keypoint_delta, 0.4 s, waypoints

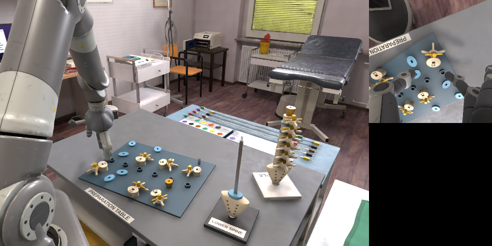R -298 525 850, 0 100 3, -48 -3 88, 72, tips 0 -49 176, 30 125 157, 0 46 178, -30 119 162. Base. Camera 1405, 0 43 90, 100 -1 0

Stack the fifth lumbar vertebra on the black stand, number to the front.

R485525505503501499488498501t500500500i500500500m500500500r500506494 B500500500
